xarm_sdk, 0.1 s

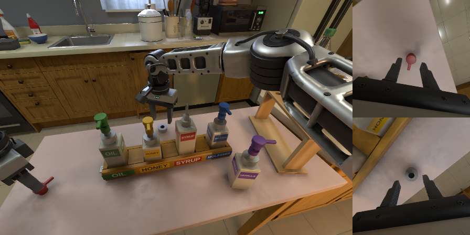R 549 -52 64, 0 0 -100, 52 85 0, 54. L 379 309 56, 0 0 -100, 64 77 0, 44. Base. Camera 123 -18 424, 75 -16 -64, -21 -98 0
right.set_servo_cartesian([549.0, -52.5, 64.2, 179.9, -0.2, 148.4])
right.set_gripper_position(416)
left.set_servo_cartesian([379.0, 308.8, 56.2, 179.8, 0.0, 140.4])
left.set_gripper_position(339)
base.move(0.0, 0.0, 0.0)

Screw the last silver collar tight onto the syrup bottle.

right.set_servo_cartesian([549.2, -52.7, 51.7, 179.8, 0.0, 148.3])
left.set_servo_cartesian([378.7, 309.1, 56.4, 179.9, 0.0, 140.4])
